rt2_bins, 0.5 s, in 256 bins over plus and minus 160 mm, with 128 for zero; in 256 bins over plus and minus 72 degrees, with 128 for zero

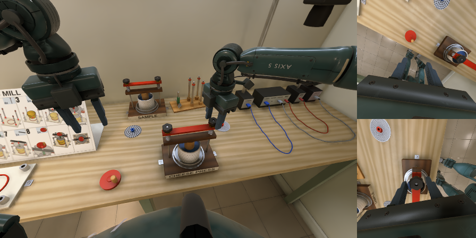R 480 -83 216, 0 1 -100, -87 -50 -1, 48. L 333 236 316, 0 0 -100, 50 -87 0, 47. Base. Head 5 42. Camera 112 7 546, 74 6 -67, 9 -100 0

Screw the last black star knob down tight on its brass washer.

0 128 128 128 128 128 228 144 128 128 128 128 128 128 145 128 128 128 128 128
